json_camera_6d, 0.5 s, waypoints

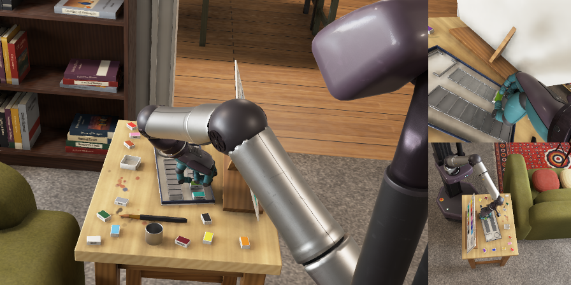R -47 106 1363, -10 79 60, 98 -2 19, 8, tips 17 29 106, 18 62 108, 7 43 74, -10 40 66, -21 39 60. Base. Camera 818, 9 -85 -52
{"arm": {"position": [-0.047, 0.106, 1.363], "rotation": [-0.168, -0.606, 0.777, 0.981, -0.022, 0.194], "gripper": 0.008, "thumb": [0.017, 0.029, 0.106], "index": [0.018, 0.062, 0.108], "middle": [0.007, 0.043, 0.074], "ring": [-0.010, 0.040, 0.066], "little": [-0.021, 0.039, 0.060]}, "base": [0.000, 0.000, 0.000]}

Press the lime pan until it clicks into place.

{"arm": {"position": [-0.048, 0.121, 1.371], "rotation": [-0.175, -0.529, 0.830, 0.981, -0.021, 0.194], "gripper": 0.004, "thumb": [0.017, 0.033, 0.106], "index": [0.018, 0.059, 0.107], "middle": [0.006, 0.043, 0.074], "ring": [-0.010, 0.041, 0.066], "little": [-0.021, 0.039, 0.059]}, "base": [0.000, 0.000, 0.000]}
